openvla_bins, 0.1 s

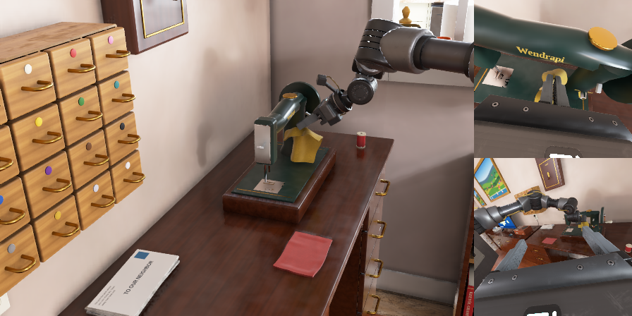R 763 -304 1350, -98 17 -11, -16 -33 93, 110. L 190 -98 1564, -72 43 54, 39 -39 83, 4. Camera 743, -4 -91 -41

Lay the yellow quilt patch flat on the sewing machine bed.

128 128 128 128 128 128 255 125 139 122 128 128 128 8
